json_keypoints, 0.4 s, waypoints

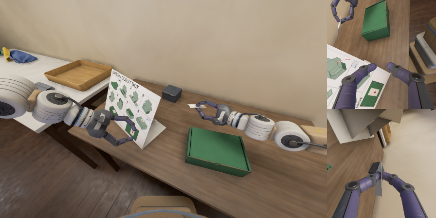R 498 -169 193, 71 65 -26, 37 -4 93, 0, tips 0 -7 145, 0 5 146. L 344 127 196, 12 -70 -71, -91 20 -35, 20, tips 0 19 146, 0 -18 147. Base. Head 0 44. Camera 108 2 558, 72 0 -70, 0 -100 0
{"right": {"points": [412.8, -246.4, 224.1, 494.7, -168.2, 183.3, 502.2, -169.0, 201.8], "thumb": [0.0, -7.1, 145.2], "index": [0.0, 5.4, 146.2]}, "left": {"points": [329.4, 210.4, 280.9, 325.5, 130.6, 189.1, 362.4, 122.7, 203.3], "thumb": [0.0, 18.8, 146.0], "index": [0.0, -18.1, 146.7]}, "base": [0.0, 0.0, 0.000], "head": [0.002, 0.768]}

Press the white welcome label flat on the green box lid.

{"right": {"points": [412.2, -249.0, 223.7, 494.2, -170.7, 183.1, 501.6, -171.4, 201.6], "thumb": [0.0, -1.9, 142.8], "index": [0.0, -3.7, 142.0]}, "left": {"points": [328.7, 207.7, 281.5, 324.7, 128.1, 189.4, 362.0, 120.1, 203.8], "thumb": [0.0, 18.2, 145.6], "index": [0.0, -18.8, 146.5]}, "base": [-67.3, -78.2, -0.133]}
